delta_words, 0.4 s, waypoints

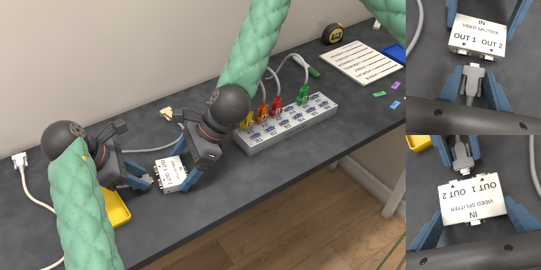R -65 714 619, -55 81 -18, -30 0 95, 89. L -152 707 590, 62 76 19, 30 -1 -95, 34. Camera 734, -1 69 72, 100 1 0

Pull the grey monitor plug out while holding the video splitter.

R right 0 tipaway 0 close 10 L right 1 down 4 away 23 tipaway 0 close 21
